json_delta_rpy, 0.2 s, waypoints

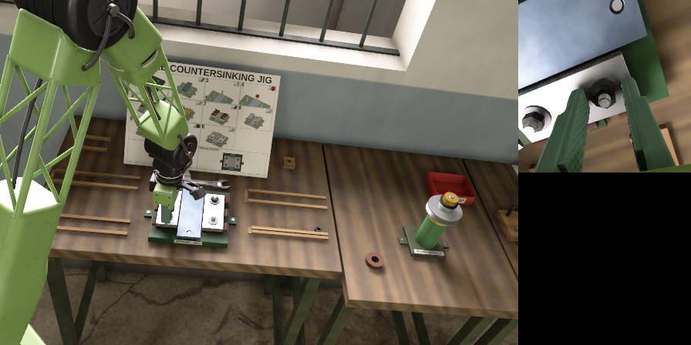R 565 96 42, 0 0 -100, -82 -57 0, 31. Base. Camera 17 -529 1003, 60 42 -68, 67 -73 15

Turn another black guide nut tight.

{"arm": {"position": {"x": 0.2, "y": 0.3, "z": 0.5}, "rotation": {"roll": -0.3, "pitch": -0.3, "yaw": 0.0}, "grip": 0.30}, "base": {"forward": 0.1, "left": -0.1, "turn_left": 0.0}}
